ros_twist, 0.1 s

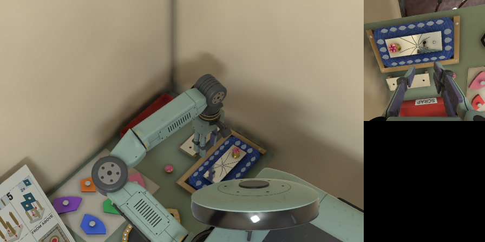R 493 -365 99, 0 0 -100, 21 98 0, 43. Base. Camera -103 618 1559, 37 -53 -76, -81 -58 1

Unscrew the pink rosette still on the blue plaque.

twist: {linear: {x: -0.078, y: -0.094, z: 0.009}, angular: {x: 0.00, y: 0.02, z: -1.72}}
gripper: {position: 0.043}
cmd_vel: {linear: {x: 0.000, y: 0.000}, angular: {z: 0.00}}
